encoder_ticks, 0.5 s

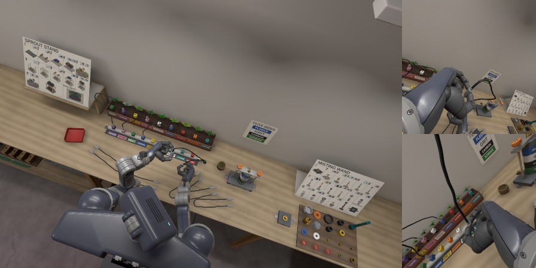R joints 7 -7 -33 114 -25 -41 108, 495 -24 173, 62 72 -32, 72 -68 -16, 1, tips 18 34 105, 18 57 108, 6 45 63, -10 42 56, -22 42 51. L joints -6 43 -7 135 26 -103 79, 421 11 431, 25 -89 -38, -96 -26 -1, 3, tips 18 -34 106, 19 -57 107, 7 -45 62, -10 -43 56, -22 -41 50. Torso joints 568. Base. Camera -73 -116 1471, 53 3 -85, 29 -94 15
2128,1969,1667,3342,1758,1583,3275,1,18,34,105,18,57,108,6,45,63,-10,42,56,-22,42,51,1985,2538,1970,3583,2342,875,2946,3,18,-34,106,19,-57,107,7,-45,62,-10,-43,56,-22,-41,50,568,0,0,2048

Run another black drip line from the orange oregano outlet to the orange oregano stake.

2138,2067,1692,3237,1834,1631,3225,1,20,50,98,22,40,97,6,45,63,-10,42,56,-21,41,52,2013,2244,1981,3511,2300,1260,2796,0,19,-43,102,20,-49,102,7,-46,62,-10,-43,55,-21,-41,51,568,0,0,2048
